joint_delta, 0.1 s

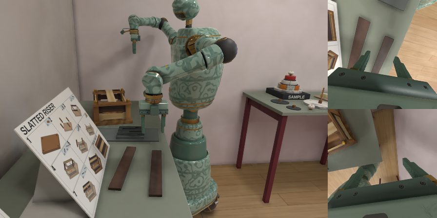R joints 166 63 -147 119 -96 106 -172, 361 -343 372, 0 -1 -100, -1 -100 1, 110. L joints 61 95 -79 101 111 -80 -61, 324 553 124, 0 0 -100, -100 2 0, 66. Torso joints 379. Base. Camera 431 1385 485, -17 -94 -31, -99 16 4

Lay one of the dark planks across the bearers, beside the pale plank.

R500499500500500500500500 L485492488402520529338500 B500500500
